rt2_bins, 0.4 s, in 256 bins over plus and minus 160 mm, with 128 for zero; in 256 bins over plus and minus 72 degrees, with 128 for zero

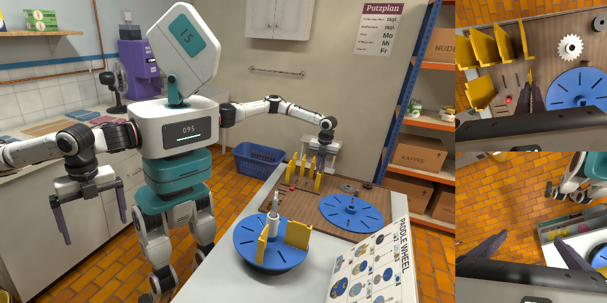R 328 -383 260, 0 0 -100, 0 100 0, 128. L 325 626 104, 0 0 -100, 90 43 0, 5. Base. Camera 974 -443 768, -72 54 -44, 59 80 3

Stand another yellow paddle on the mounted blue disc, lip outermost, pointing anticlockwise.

0 128 128 128 128 128 128 0 130 111 158 128 128 122 254 128 128 128
